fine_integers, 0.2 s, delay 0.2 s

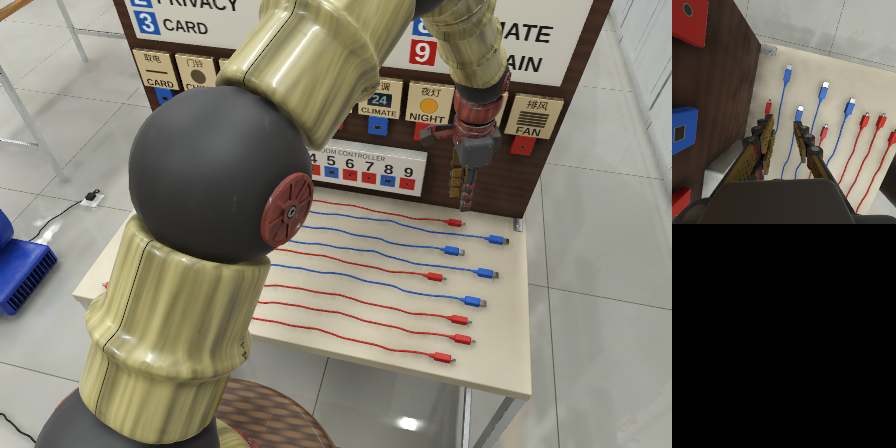R 670 -307 146, 7 -8 -99, -98 -21 -5, 31. Camera -42 -175 820, 66 12 -74, 17 -99 -1
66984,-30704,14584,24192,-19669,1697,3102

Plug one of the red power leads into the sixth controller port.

70473,-30523,8339,21635,-22139,2105,1963
